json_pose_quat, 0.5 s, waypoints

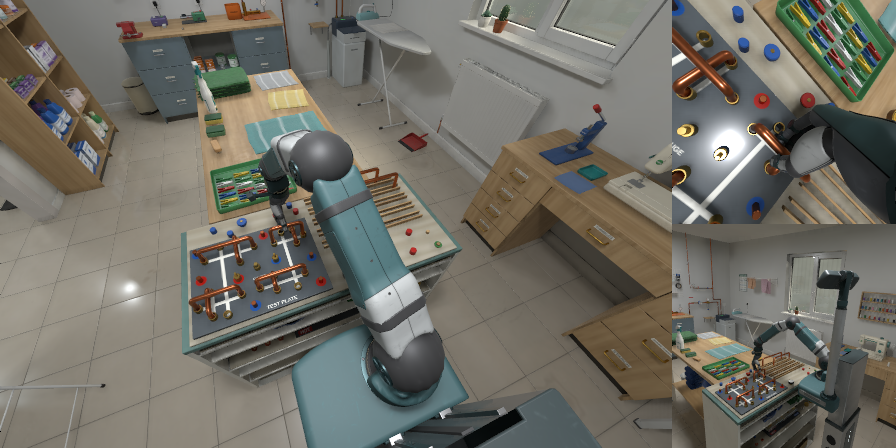R 577 125 102, -59 -4 -81, 80 6 -59, 7, tips 15 37 124, 24 59 125, 7 58 125. Base. Head -21 51. Camera 11 146 792, 58 -22 -78, -35 -94 0
{"arm": {"position": [0.577, 0.125, 0.102], "rotation": [0.212, -0.646, -0.697, 0.228], "gripper": 0.007, "thumb": [0.015, 0.037, 0.124], "index": [0.024, 0.059, 0.125], "middle": [0.007, 0.058, 0.125]}, "base": [0.000, 0.000, 0.000], "head": [-0.360, 0.896]}

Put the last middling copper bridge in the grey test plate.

{"arm": {"position": [0.578, 0.123, 0.100], "gripper": 0.006, "thumb": [0.015, 0.036, 0.124], "index": [0.024, 0.059, 0.126], "middle": [0.007, 0.057, 0.125]}}
